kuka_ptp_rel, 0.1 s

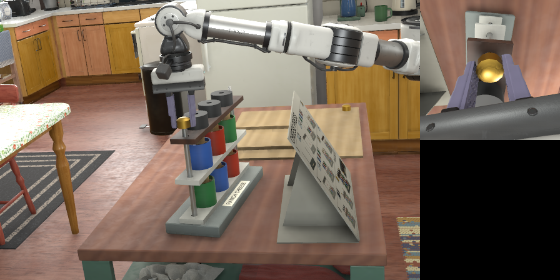R joints -56 106 86 45 81 104 90, 802 355 1131, 0 0 -100, 99 16 0, 31. Torso joints 680. Base. Camera 457 1574 1501, 22 -92 -31, -98 -20 -10

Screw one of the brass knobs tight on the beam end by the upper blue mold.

PTP_REL {A1 -0.01, A2 -0.05, A3 -0.11, A4 0.01, A5 0.10, A6 0.04, A7 3.80}
GRIP(27.3)
